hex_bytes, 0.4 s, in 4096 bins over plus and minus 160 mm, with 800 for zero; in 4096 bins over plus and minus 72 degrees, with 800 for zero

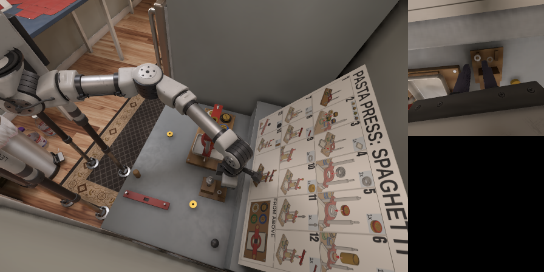R 123 691 249, -1 100 2, -15 2 -99, 24. Camera 753, 5 84 54, 100 -6 0

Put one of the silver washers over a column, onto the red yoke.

7FF7F07F2800800800C88
